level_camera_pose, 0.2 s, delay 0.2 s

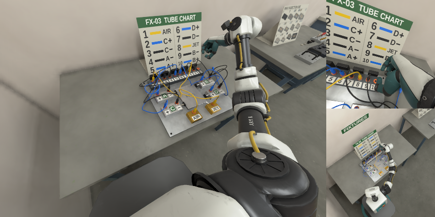R 266 350 610, -32 94 -7, -26 -2 97, 11, tips 17 28 107, 17 65 108, 6 43 74, -10 40 66, -22 39 59. Base. Head -27 48. Camera 486, 6 84 55, 100 -7 0
R567587402468594493474498597011t500500500i500500500m500500500r500500500l500500500 B500500500 E500500

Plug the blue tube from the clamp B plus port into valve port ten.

R566587402468594493475498597011t500499500r500500499 B500496500
